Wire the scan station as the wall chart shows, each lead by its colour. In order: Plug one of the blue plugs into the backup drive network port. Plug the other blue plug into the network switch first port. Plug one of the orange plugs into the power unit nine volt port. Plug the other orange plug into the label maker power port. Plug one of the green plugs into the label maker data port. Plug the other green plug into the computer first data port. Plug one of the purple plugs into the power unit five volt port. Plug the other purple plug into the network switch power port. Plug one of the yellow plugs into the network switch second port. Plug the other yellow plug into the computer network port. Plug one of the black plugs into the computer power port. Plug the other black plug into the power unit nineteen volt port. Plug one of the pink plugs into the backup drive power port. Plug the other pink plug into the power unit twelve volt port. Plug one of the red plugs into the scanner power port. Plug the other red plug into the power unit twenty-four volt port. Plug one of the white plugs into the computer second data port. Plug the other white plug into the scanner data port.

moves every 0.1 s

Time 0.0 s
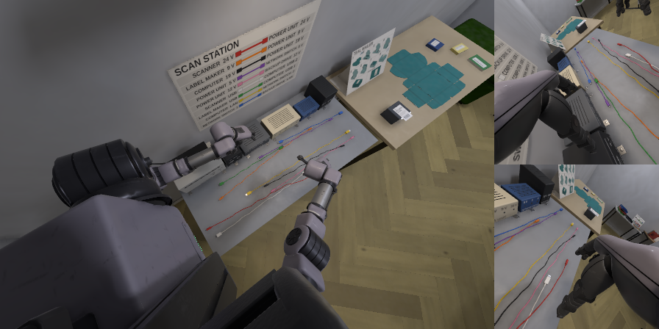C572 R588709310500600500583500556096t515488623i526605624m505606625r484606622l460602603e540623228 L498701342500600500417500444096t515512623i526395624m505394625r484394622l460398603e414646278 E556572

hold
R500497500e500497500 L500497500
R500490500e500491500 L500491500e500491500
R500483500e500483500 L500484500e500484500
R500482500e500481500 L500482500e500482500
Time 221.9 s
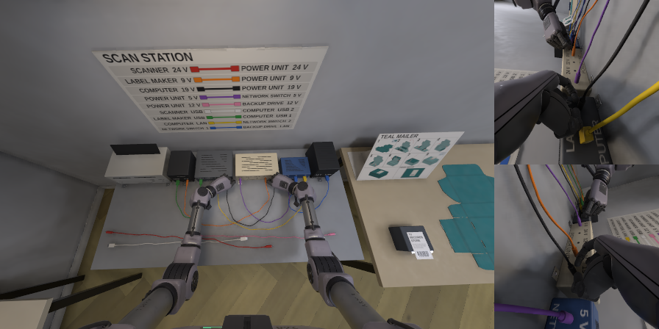C566 R541723324493574567402482509000t514540608i523566609m505545562r488543556l472540551e562653220 L472723323502568573403518486002t515462608i522436610m505454562r488457555l472459551e450653216 E500566

R500478484t501492500m500499506l500499504 L501477481t500504501i500502500m500501504r500501503l500502503
R501478480t501494500i500498500m500500506r500499505l500499505 L502477477t501505500i500503499m500502507r500502506l501503505
R500479479i500498500m500500506r500499505l500499504 L501479476i500502500m500502507r500503507l501502505
R500484482i500497500m500499505r500499504l500499504 L501484479m500501507r500501506l500501505
R500489486i500497500m500499504r500499503 L501490484t500501500m500500505r500500504
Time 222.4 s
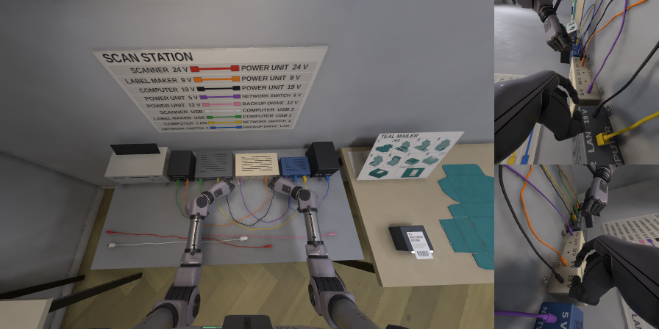C566 R541713315493574567402483509006t515533608i522563609m505544571r489541563l473538558e562654206 L472713313502568573403518486004t516467608i522439610m505457570r489460562l473462556e453654200 E500566

R500494493r500499502l500499501 L501495493r500500503l500500503
hold
L500500500m500500501
hold
hold
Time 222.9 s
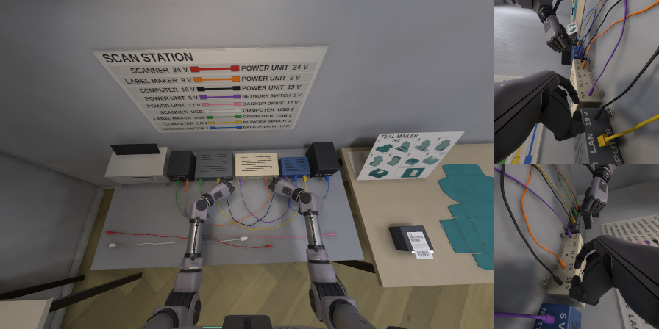C566 R541711313493574567402482509004t515532608i522561609m505543574r489540566l473537559e562655204 L473711310502568573403518486005t516468608i522439610m505457574r489460566l473462560e454654198 E500566

hold
hold
R501500491 L500500491
R501500482 L501500482
R501501477 L501501477
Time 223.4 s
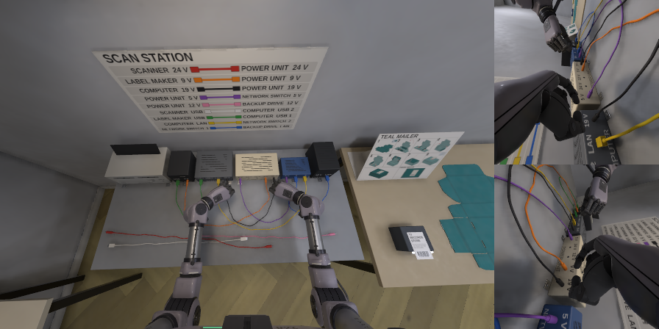C566 R542711308493574567402483509004t515532608i522561609m505543574r489540566l473537559e562655201 L473711306502568573403518486005t516468608i522439610m505457574r489460566l473462560e454654194 E500566

R501501481 L501500481
R500500490 L500499490
hold
hold
hold
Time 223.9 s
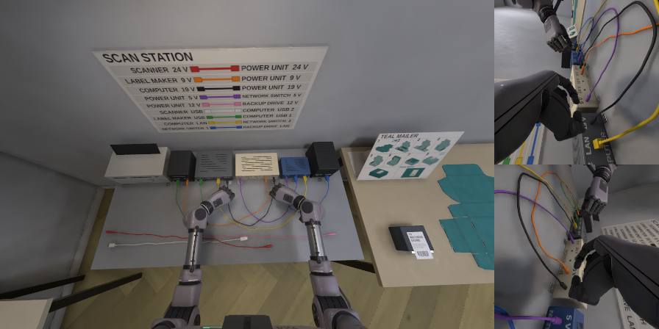C566 R542711304493574567402483509004t515532608i522561609m505543574r489540566l473537559e562654195 L473711302502568573403519486005t516468608i522439610m505457574r489460566l473462560e454653190 E500566

hold
B500499500
B503491500
B507476500
B511461500
B513454500
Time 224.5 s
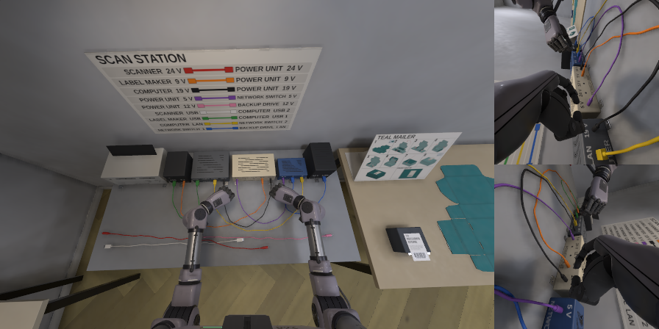C566 R541711304493574567402482510004t515532608i522561609m505543574r489540566l473537559e562654196 L473711302502568573403518486005t516468608i522439610m505457574r489460566l473462560e454653190 E500566

B512456500
B509468500
B505484500
hold
hold
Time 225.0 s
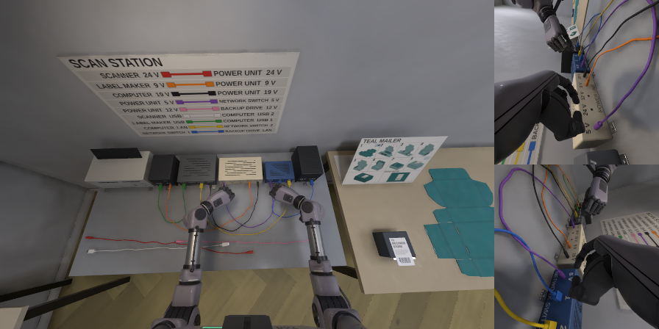C566 R542711304493574567402482509004t515532608i522561609m505543574r489540566l473537559e562654196 L473711302502568573403519486005t516468608i522439610m505457574r489460566l473462560e454653190 E500566

hold
hold
hold
hold
R502500497498504499500t500498500i500502500 L492500496497496501500t500502500i500499499
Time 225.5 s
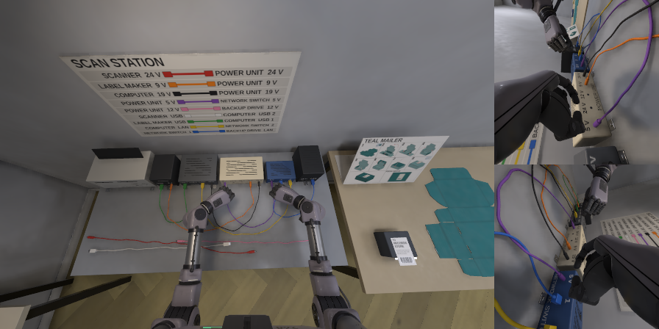C566 R542711304493574567402482509004t515532608i522561609m505543574r489540566l473537559e562654196 L473711302502568573403518486005t516468608i522439610m505457574r489460566l473462560e454653190 E500566

R506500495495509498500t500496500i500503500 L483500491493492502500t499504500i500497499
R508501491492514497500 L474501484489487504500i500497500
R511501489491518497500 L467501481486483504500t500502500
R514500486489522497500 L462501478484478504500
R516501485488524497500 L459501476484475504500
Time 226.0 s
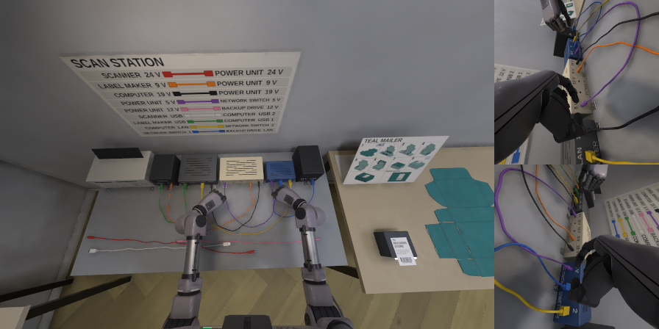C566 R547712299512583555407489536010t515529608i522564609m505543574r489540566l473537559e555654189 L459712294483581556409508460010t515471608i522436610m505457574r489460566l473462560e456652183 E500566

R517501485487526498500 L458502475484473503500
R518501484488527498500 L459501476485473502500
R519501483488528499500 L459501476487472503500
R520501483489527499500 L462502476489471504500
R523501482491527499500 L464502476491470505500
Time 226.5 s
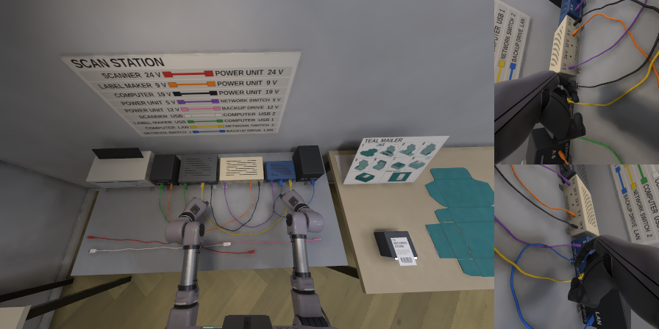C566 R557713290532591526433502574010t515529608i522564609m505543574r489540566l473537559e545652184 L437713280461590521437490423010t516471608i522436610m505457574r489460566l473462560e455650176 E500566

R524501481492528498500 L466502476493470506500
R527502478494529497500 L467502474496470507500
R530502477495528494500 L469502473499470508500
R532502474497528492500 L472502472501470509500
R531502472499527491500 L475502471503472510500
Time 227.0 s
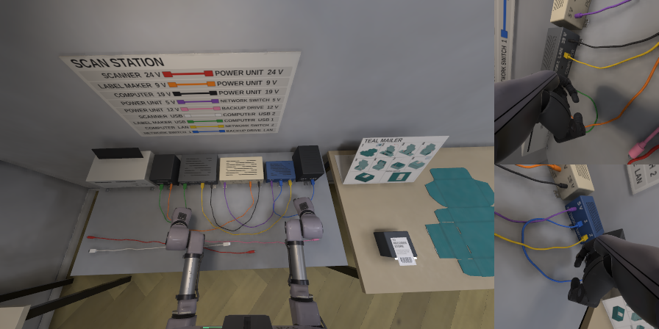C566 R572713278543590498477513596010t515529608i522564609m505543574r489540566l473537559e544651179 L420714265448585491487481403010t516471608i522436610m505457574r489460566l473462560e453648170 E500566

R530502469501527489500 L480503465508474511500
R528502465503526487500 L485503459513477512500
R524503458507524486500 L494506457517486511500
R519504452511520486500 L502509462518495508500
R511506451514512487500 L505516472514500504500
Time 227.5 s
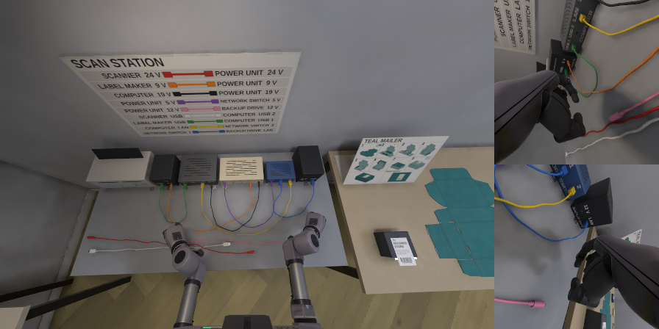C566 R586714258556581484522504598010t515529608i522564609m505543574r489540566l473537559e546646167 L413715247437578491520505402010t516471608i522436610m505457574r489460566l473462560e451641156 E500566

R503510456514504490500 L504519484508501502500
R499515470510500494500 L502514495
R500517484506499497500 L501505498501500500500
R501512495 L500501500
hold
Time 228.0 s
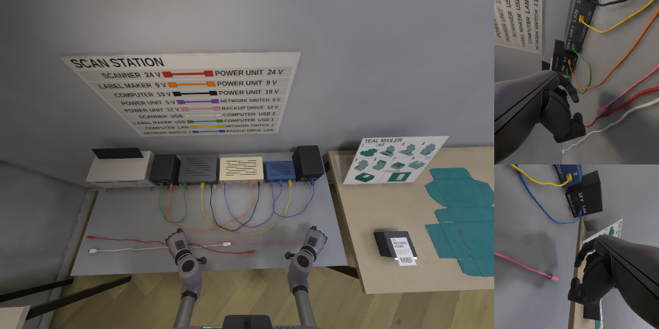C566 R587720245564577495524487596010t515529608i522564609m505543574r489540566l473537559e551642156 L414720243436577498519513403010t516471608i522436610m505457574r489460566l473462560e448640154 E500566

R500501500
hold
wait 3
R501504500500498500500 L501506500
R502509499500495500500 L501514500
R504514498500492500500 L502519500
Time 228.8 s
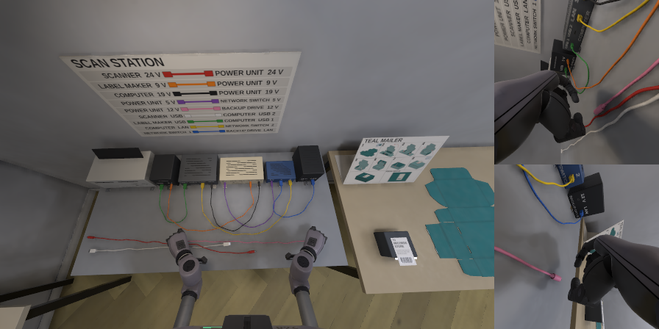C566 R587722245564577497521487597010t515529608i522564609m505543574r489540566l473537559e553642157 L414723243436577498519513403010t516471608i522436610m505457574r489460566l473462560e448641155 E500566

R504516498500491500500 L501520500501501500500
R504519498500492500500 L501519499
R503520499500493500500 L500517500
R502518500500495501500 L500512500
R502515500500496501500 L500509501t500497500i500502500
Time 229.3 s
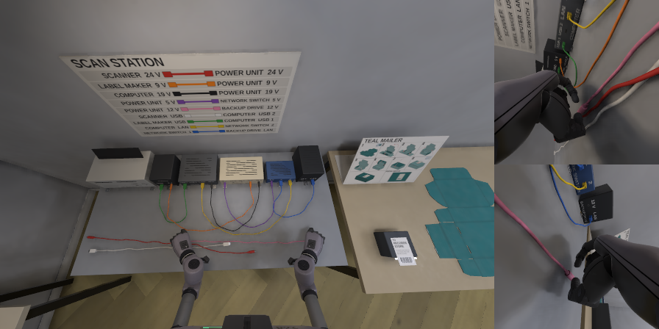C566 R589731245564577505508487599010t515529608i522564609m505543574r489540566l473537559e560643158 L415731243436577499518514403010t516471608i522436610m505457574r489460566l473462560e446644159 E500566

R500511499 L500505504
R500508500 L500502508t500495499i500504499m500500499r500500499l500500499
R500504501500500500500 L500500510t500501500i500501500m500499500r500500501l500501500
L500500509t500499499i500502499m500500499r500500499l500500499
Ri500501501 Lt501496499i500505498m500500497r500500497l500500498
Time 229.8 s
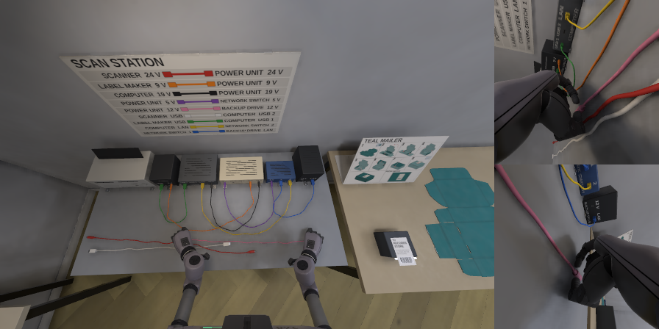C566 R589734245564577506506487599009t515529608i522563609m505543574r489540566l473537559e562644160 L415733247436577499518514403006t515468608i522439609m505456574r489460566l473462559e446645163 E500566

Rt501500500i500502501 L501500500t501493498i500507497
Rt501500501 L503500499t500501501i500498501m500500502r500500502l500500501
Ri500502502 L505502500m500500503r500500503
Rt501500501i500502502 L504504501t499504501
L502505500
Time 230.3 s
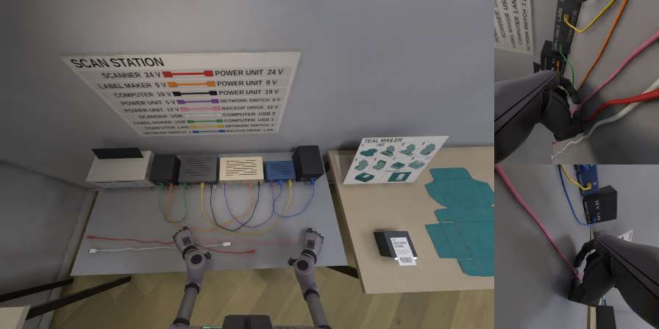C566 R589734245564577506506487599009t515529608i522563609m505543574r489540566l473537559e562644160 L416734247436577499518514403005t516468608i522439609m505456574r489460566l473462559e447646163 E500566

L501503500
Rt502500501
Rt501502500i500500501 Lt500497500i500501501
Rt501505500i500496501 Lt501494500i500504501
Ri500495500
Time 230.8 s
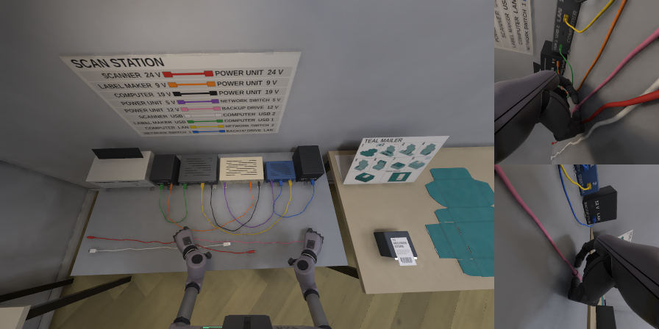C566 R589734245564577506506486599007t515531609i522562609m505543574r489540566l473537559e562644160 L417734247436577499518514403003t515466608i522440609m505456574r489460566l473462559e447646164 E500566

Ri499495500 Li499504500
Rt500502500i500495500 Lt500500499i500501500
Rt500502500i500496501 Lt501497498i500504498m500500498r500500498l500500499
Rt500498500i500500501 Lt501494497i499507497m500500497r500500497l500500497
Rt500501498i500499499m500500499r500500499 Lt501493497i499507497m500500497r500500497
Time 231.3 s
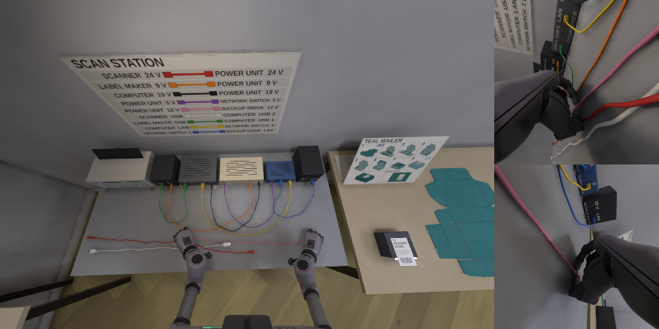C566 R589734246564577507506486599002t516533609i522557609m505543574r489540566l473537559e562644160 L417734247436577499518514403000t515464607i522442609m505456572r489460564l473462558e447646164 E500566

Rt501505497i500496497m500500497r500500497l500500498 Lm500500497r500500497l500500498
Rt501507497i500494497 Lm500500497r500500497l500500498
Rm500500497r500500497l500500497 Lm500500497r500500497l500500498
R500497498i500494498m500500497r500500497 L500498498m500500497r500500497l500500498
R500493498m500500497r500500497l500500498 L500494498
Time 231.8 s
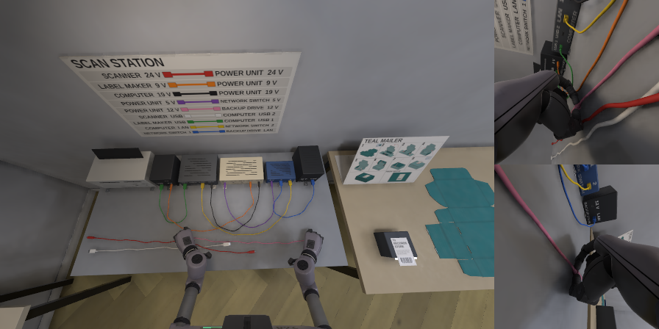C566 R589734245564577506507487599000t516535607i522556609m505544570r489540562l473537556e562644160 L417734247436577499518514403000t515463607i522442609m505456568r489460560l473462554e447646163 E500566

R500493498m500500497r500500497l500500498 Lt501495498m500500497r500499497l500499498
R500497500t501503499i500496498m500500497r500501497l500500498 L500497500t501497499i500504498m500500497l500499498
Rt501502500i500497499m500500497l500501498 Lt501498500i500503499m500499498r500498499
Rm500501498r500501499 Ll500499500
R500499500t501503499i500496498m500501500r500501500l500501499 Lt501497499i500504498m500500501r500499502
